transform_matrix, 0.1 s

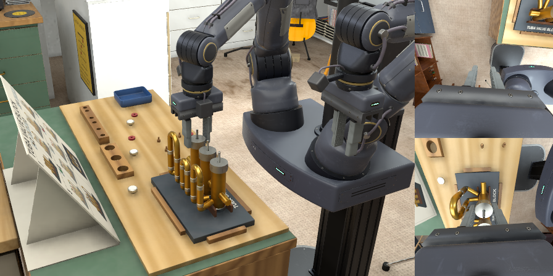R 422 59 1011, 0 0 -100, -100 -5 0, 39. L 267 377 1124, -1 0 -100, 0 -100 0, 29. Base. Camera 856 996 1583, -39 -79 -48, -90 44 1
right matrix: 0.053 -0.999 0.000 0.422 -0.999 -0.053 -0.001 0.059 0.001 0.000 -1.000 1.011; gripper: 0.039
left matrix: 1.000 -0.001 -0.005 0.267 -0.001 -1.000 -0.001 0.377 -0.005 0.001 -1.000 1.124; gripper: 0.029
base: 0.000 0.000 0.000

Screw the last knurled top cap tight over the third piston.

right matrix: 0.049 -0.999 -0.001 0.423 -0.999 -0.049 -0.003 0.060 0.003 0.001 -1.000 1.012; gripper: 0.030
left matrix: 1.000 -0.001 -0.004 0.267 -0.001 -1.000 0.000 0.378 -0.004 0.000 -1.000 1.124
